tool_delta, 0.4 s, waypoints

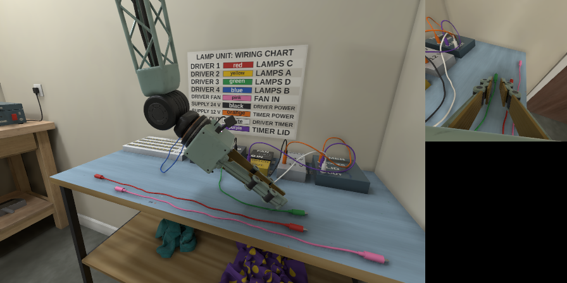R 155 266 424, 78 60 -16, -20 0 -98, 23. Camera 1155, 0 29 96, 100 0 0

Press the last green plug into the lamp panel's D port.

R510499543500500500500
